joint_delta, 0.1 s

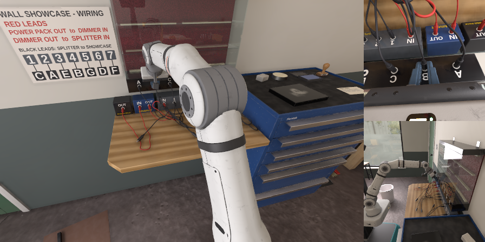R joints -17 26 71 -8 46 14, 748 187 163, 61 8 -79, -12 99 0, 12. Torso joints 283. Base. Camera 9 140 480, 80 -9 -59, -11 -99 0

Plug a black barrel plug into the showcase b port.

R501507491500491499488
